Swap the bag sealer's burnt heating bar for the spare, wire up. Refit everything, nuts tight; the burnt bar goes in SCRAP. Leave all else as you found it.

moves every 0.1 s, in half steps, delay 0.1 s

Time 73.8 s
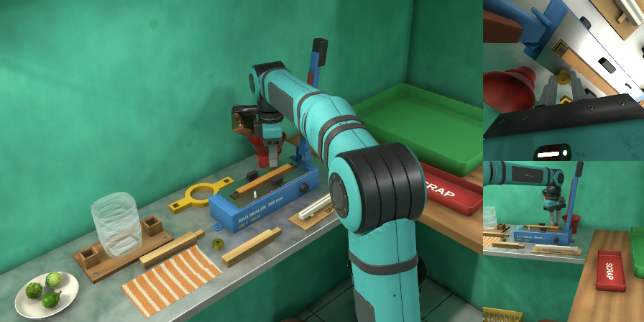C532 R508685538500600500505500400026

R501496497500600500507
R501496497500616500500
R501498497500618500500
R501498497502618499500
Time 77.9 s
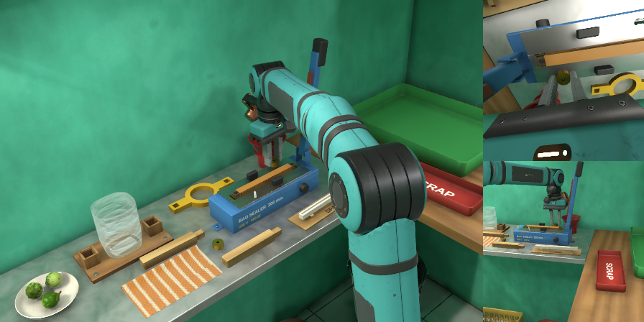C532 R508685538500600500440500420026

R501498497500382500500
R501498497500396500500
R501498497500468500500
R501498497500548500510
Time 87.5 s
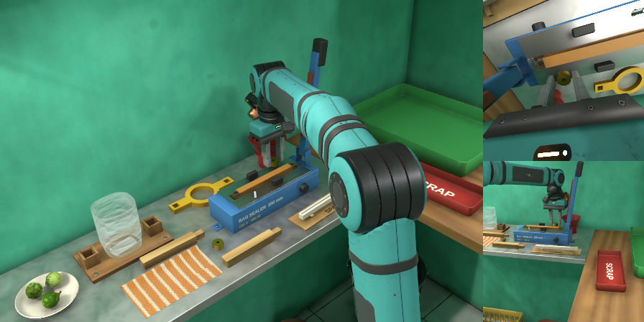C532 R508685539500600500410500457033

R501496497500604500500
R501498497500532500500
R501498497500452500487
R499498498500398500500
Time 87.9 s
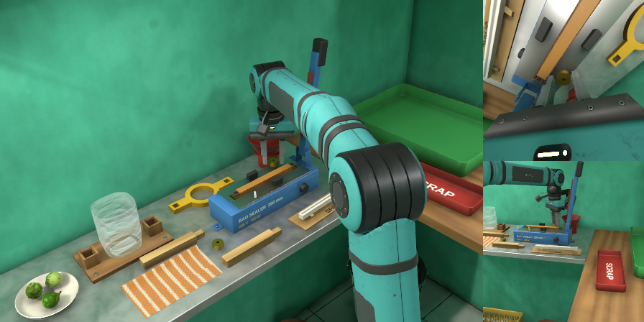C532 R508685539500600500400500500033

R501496497500384500500
R501496497500382500500
R501496497501382502493
R501496497501382502504
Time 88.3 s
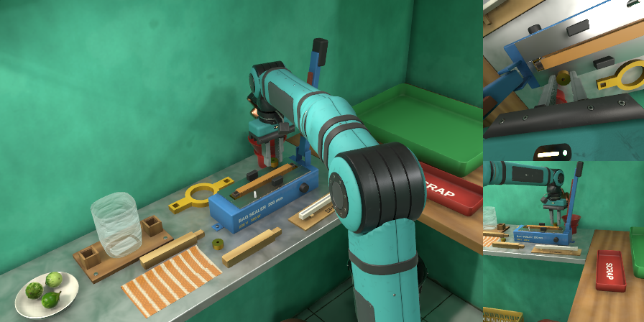C532 R508685539500600500426500433026

R501496497500382500500
R501496497500382500500
R501496497500396500500
R501498497500466500500
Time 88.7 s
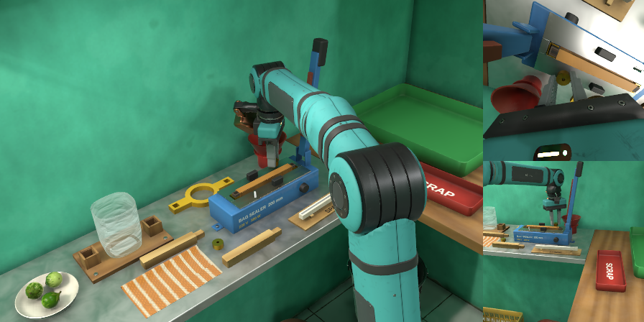C532 R508685538500600500484500401026

R501498497500548500510
R501498497500602500507
R501496497500616500500
R501496497500618500500
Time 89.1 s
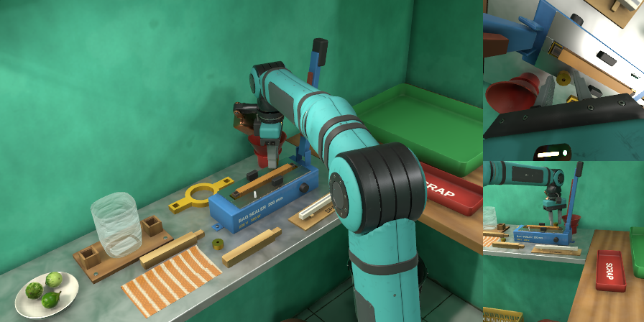C532 R508685538500600500474500403035

R501496497500618500500
R501496497500618500500
R499496498502618499500
R499496498502618499500
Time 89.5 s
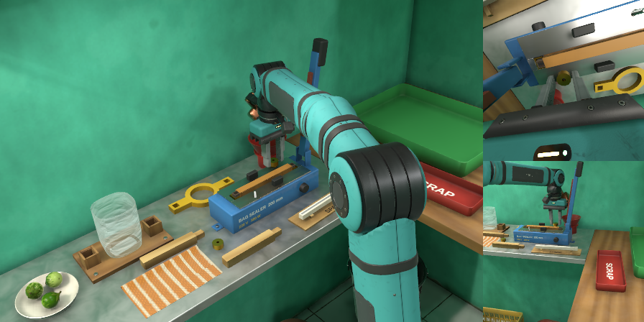C532 R508685539500600499410500457033

R501498497502604499500
R501498497500534500500
R501498497500456500487
R499496498500402500500
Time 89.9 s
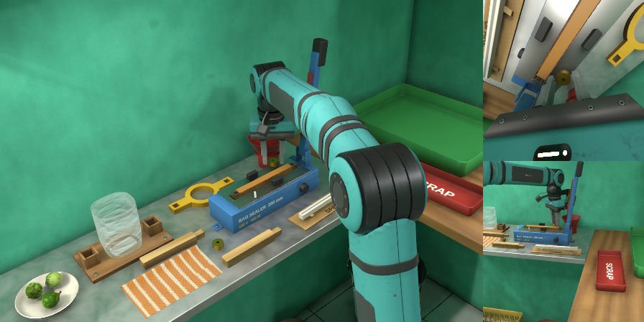C532 R508685539500600500400500506033

R501496497500388500500
R501496497500386500500
R501496497500386500493
R501496497500386500504
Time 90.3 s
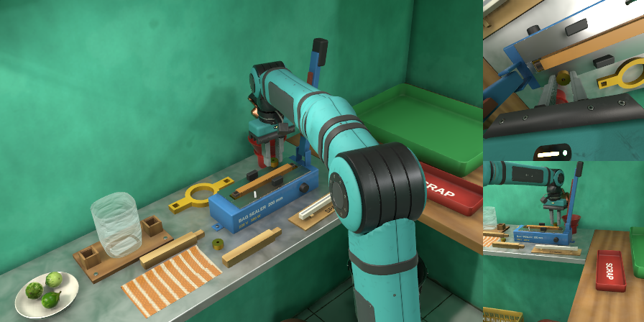C532 R508685539500600500418500443026

R501496497500386500500
R501496497500386500500
R501496497500392500500
R501496497500428500500
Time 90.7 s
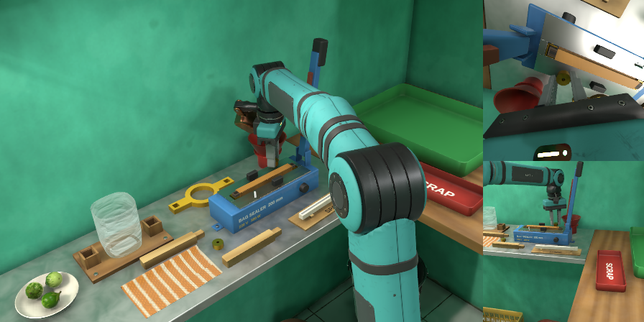C532 R508685538500600500487500401026

R501496497500466500500
hold
hold
hold
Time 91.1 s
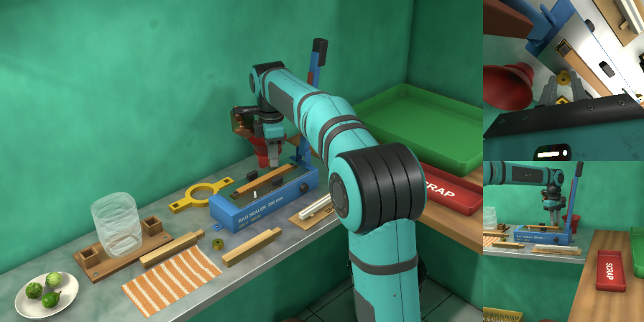C532 R508685538500600500511500401026

R501496497500542500510
R501496497500582500507
R501498497500610500500
R501498497500614500500
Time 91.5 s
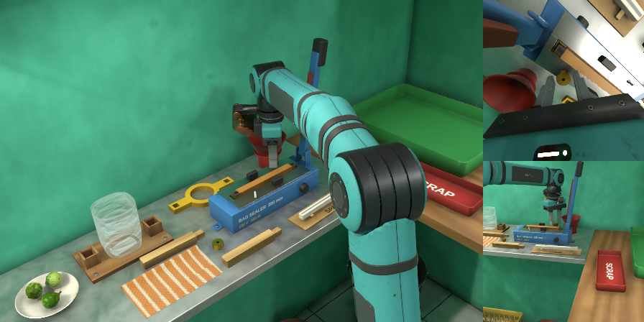C532 R508684538500600500478500402033

R501498497500614500500
R501496497502614499500
R501496497502614499500
R501496497500612500500
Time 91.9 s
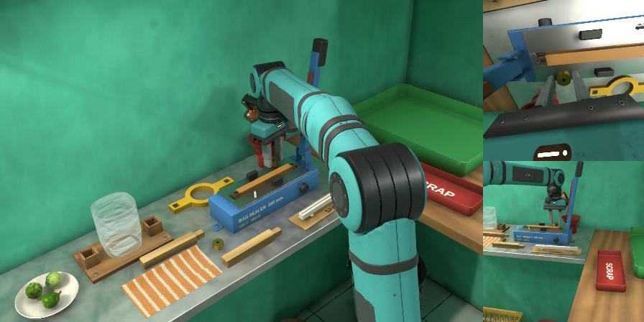C532 R508685539500600500418500443033

R501498497500612500500
R499498498500600500500
R499496498500530500500
R499496498500452500487
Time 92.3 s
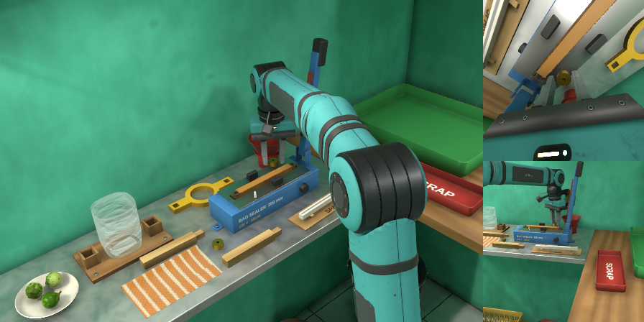C532 R508685538500600500400500507033

R501498497500398500500
R501498497502384499500
R501498497500380500500
R501498497500382500500
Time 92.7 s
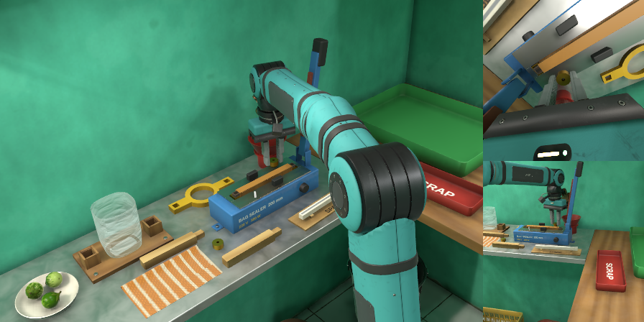C532 R508685539500600500414500448026

R501498497500382500493
R501498497500382500504
R501498497500382500500
R501498497500396500500
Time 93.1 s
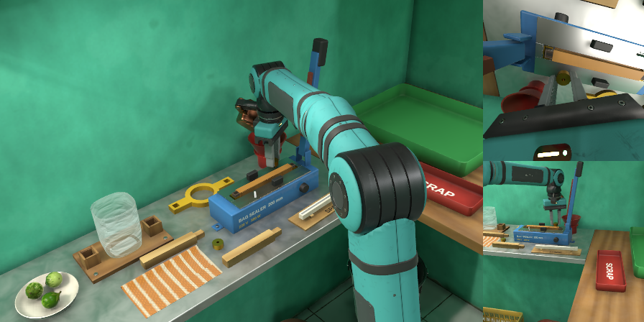C532 R508685538500600500465500406026

R501498497500468500500
R501498497500548500510
R501498497500600500507
R501496497500616500500
